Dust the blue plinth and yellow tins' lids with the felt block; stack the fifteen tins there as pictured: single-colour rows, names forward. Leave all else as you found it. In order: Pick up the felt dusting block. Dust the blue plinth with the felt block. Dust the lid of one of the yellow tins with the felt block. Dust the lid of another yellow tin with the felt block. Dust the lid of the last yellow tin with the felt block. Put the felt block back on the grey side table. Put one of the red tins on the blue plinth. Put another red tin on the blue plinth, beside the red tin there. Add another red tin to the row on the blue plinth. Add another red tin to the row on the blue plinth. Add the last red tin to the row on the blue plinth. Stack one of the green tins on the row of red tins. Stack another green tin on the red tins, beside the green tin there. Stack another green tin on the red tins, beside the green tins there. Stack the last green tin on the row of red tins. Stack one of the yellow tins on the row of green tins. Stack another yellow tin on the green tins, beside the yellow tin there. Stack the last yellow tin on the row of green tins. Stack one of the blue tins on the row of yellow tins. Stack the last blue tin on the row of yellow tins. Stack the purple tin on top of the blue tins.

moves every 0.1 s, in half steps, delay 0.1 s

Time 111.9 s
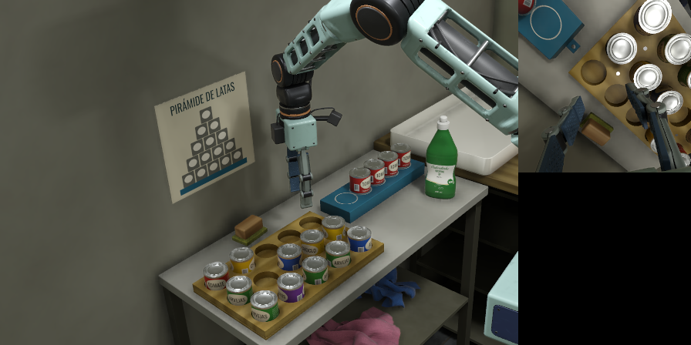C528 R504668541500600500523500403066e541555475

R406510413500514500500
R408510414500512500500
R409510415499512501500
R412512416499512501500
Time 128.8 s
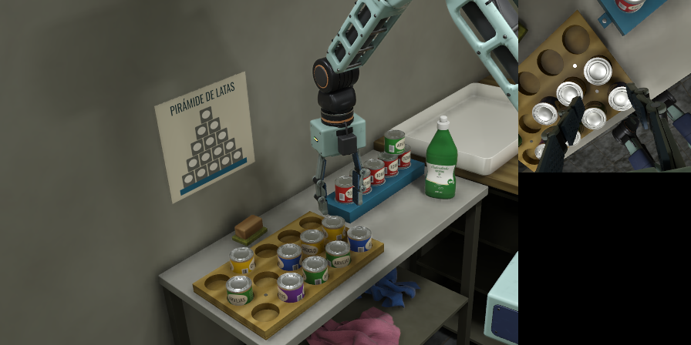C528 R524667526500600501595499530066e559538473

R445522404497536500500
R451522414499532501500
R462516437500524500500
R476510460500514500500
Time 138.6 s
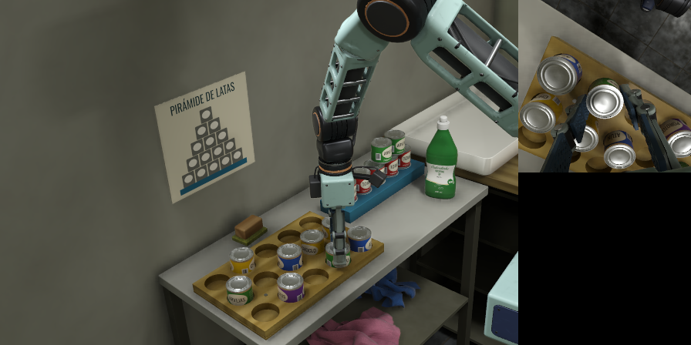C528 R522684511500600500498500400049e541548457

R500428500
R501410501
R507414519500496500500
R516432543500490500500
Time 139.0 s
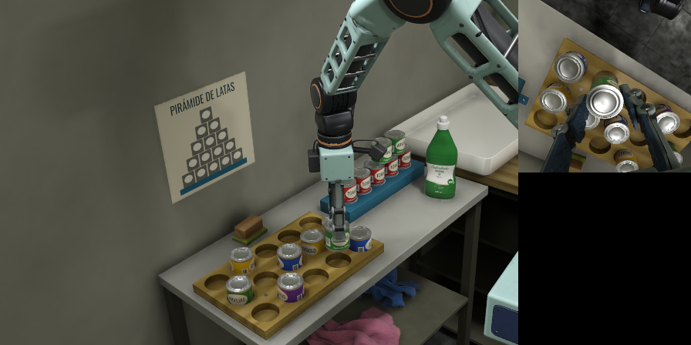C528 R523668512499600500498500400049e548541452

R526458577499484499500
R537478603499480499500
R542492617500478500500
R542496620501476501500e492528579
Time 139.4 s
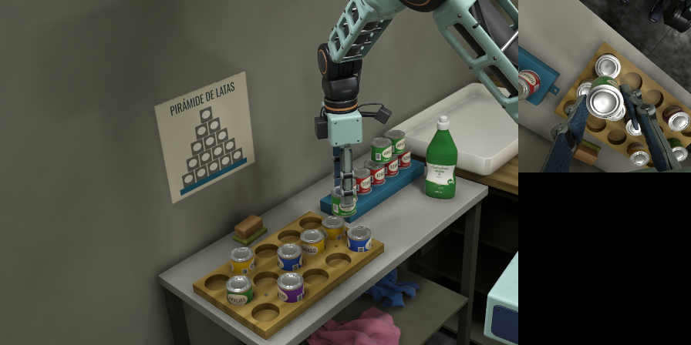C528 R529660530500600499511499401049e551539460

R543498621503476500500
R543500619503476500500
R543500619503476500500
R542500617501476501500
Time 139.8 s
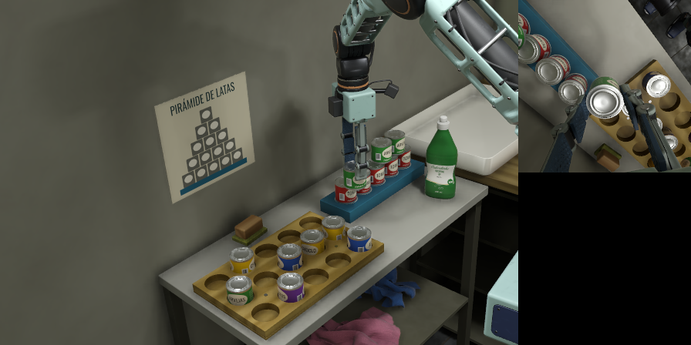C528 R538659556500600499529499404049e551546478

R539500609501478501500
R535500599501480501500
R526500571503486500500
R516500546503492500500
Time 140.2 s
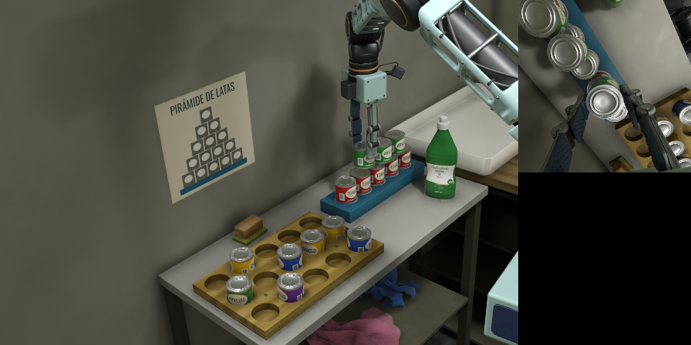C528 R546659578500600499544499410049e555556497

R506500521
R500500506500498500500
R499500499
hold
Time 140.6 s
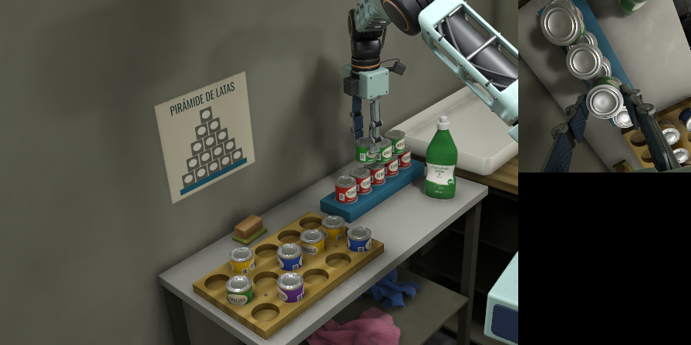C528 R547659583500600500546500411049e557559501

R501502501
R503512503
R504524502
R504526502
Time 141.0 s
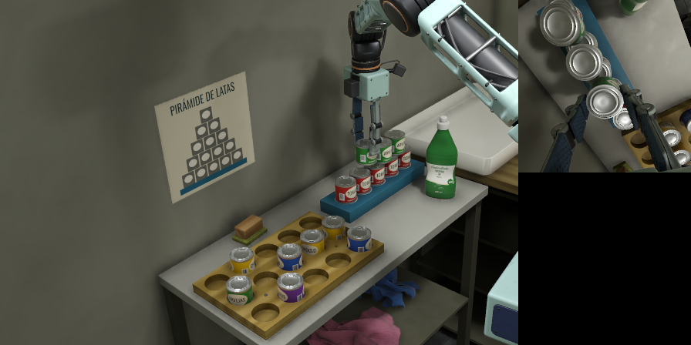C528 R548661583500600500546500411049e556560502

R501520501
R501514501
R500510500
hold
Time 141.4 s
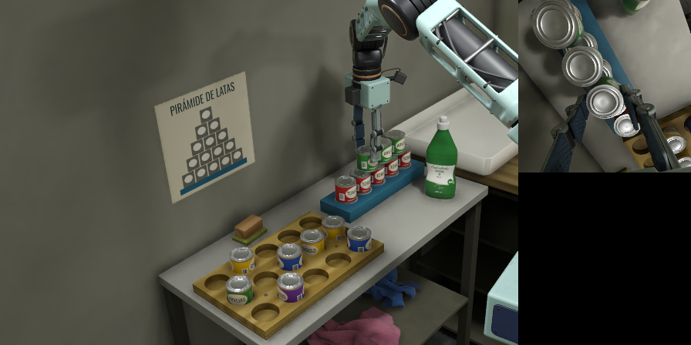C528 R548665583500600500546500411049e556562503

hold
R500502500500500500517
R500500500
hold
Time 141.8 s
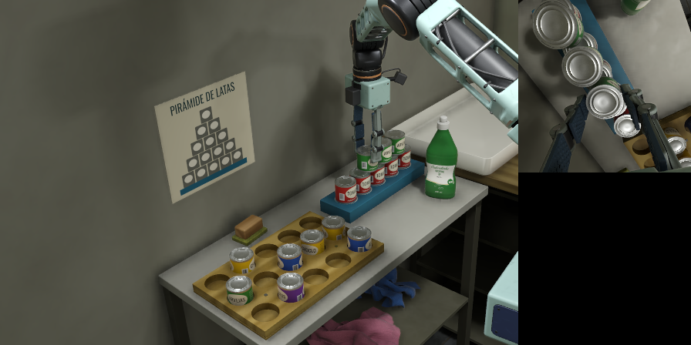C528 R548666583500600500546500411056e556562503

hold
hold
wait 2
R500480500
R499460499
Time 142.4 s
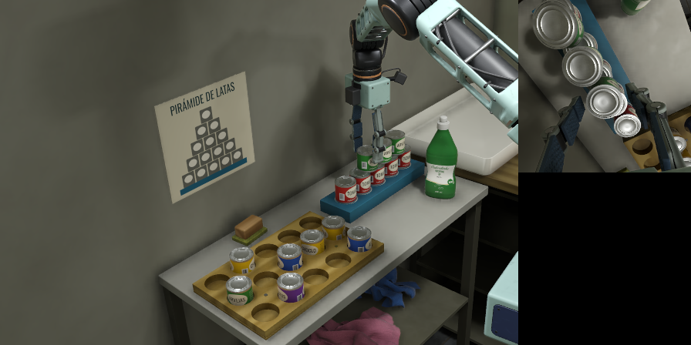C528 R548665583500600500546500411066e556562503

R493446490500502500500
R484444480
R462462454500506500500
R441484429500508500500e471470437
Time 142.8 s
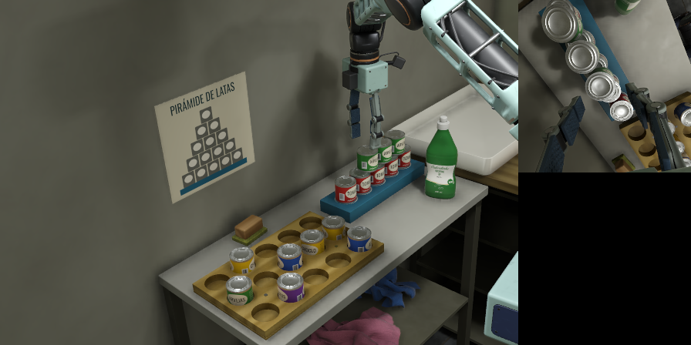C528 R546654580500600500545500411066e557556499

R429502413499510499500
R423512405499512499500
R423520404500512500500
R422522403500512500500
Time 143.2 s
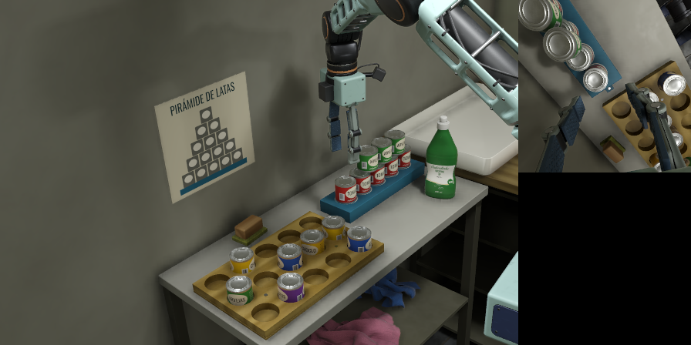C528 R530655561500600500538500407066e550551485

R423524407499510499500
R422524406497510500500
R423524407499512501500
R425524406500512500500
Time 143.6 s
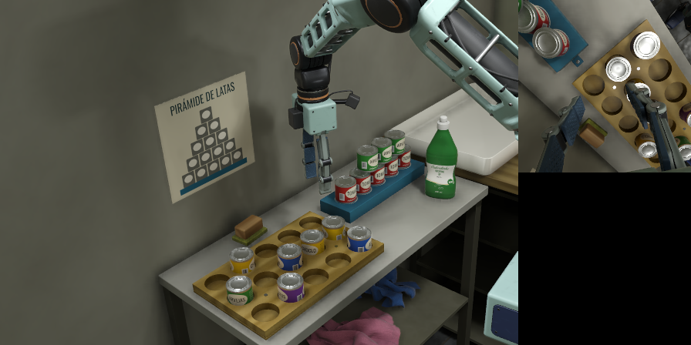C528 R514660540500600500530500405066e544549471

R422526403500510500500e471512437
R423526405499510501500
R426526407499512501500
R425526406499512501500
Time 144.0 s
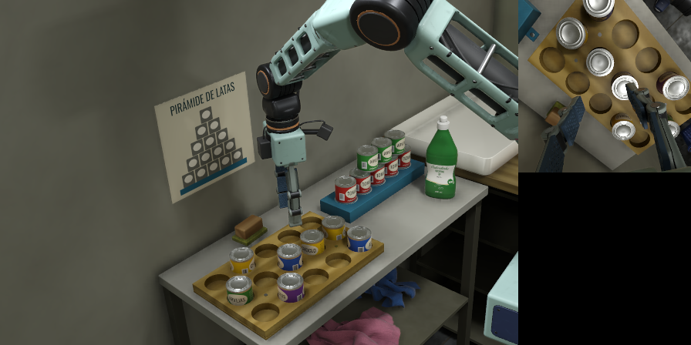C528 R498665520500600500521500402066e539551458

R422526406500510500500
R425526409500510500500
R429524410499510501500
R440520422499510501500
